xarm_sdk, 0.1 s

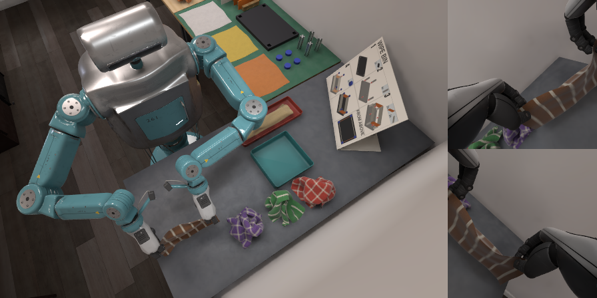R 560 -229 905, 5 0 -100, 100 -2 5, 0, tips 17 43 123, 23 57 125, 5 56 124. L 563 -37 904, 5 -1 -100, -100 2 -5, 0, tips 16 -42 122, 21 -56 125, 5 -57 124. Base. Camera 757 -40 1781, -40 19 -90, 51 86 -5
right.set_servo_cartesian([559.9, -229.5, 905.3, 177.0, 0.1, 88.9])
right.set_gripper_position(0)
right.move_thumb(17.0, 42.5, 122.6)
right.move_index(22.6, 57.3, 125.1)
right.move_middle(4.8, 55.9, 124.2)
left.set_servo_cartesian([562.5, -37.0, 904.2, -177.3, -0.3, -91.1])
left.set_gripper_position(0)
left.move_thumb(16.2, -42.1, 122.2)
left.move_index(21.2, -56.2, 124.6)
left.move_middle(4.5, -56.8, 124.2)
base.move(0.0, 0.0, 0.0)

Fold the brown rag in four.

right.set_servo_cartesian([527.4, -227.6, 902.3, 177.5, 0.1, 89.8])
right.move_thumb(17.8, 62.6, 113.4)
right.move_index(20.2, 40.7, 118.0)
right.move_middle(4.2, 50.6, 121.8)
left.set_servo_cartesian([529.2, -34.1, 901.6, -177.8, 0.2, -90.1])
left.move_thumb(17.9, -60.4, 113.8)
left.move_index(20.5, -42.6, 119.2)
left.move_middle(4.6, -50.7, 121.2)
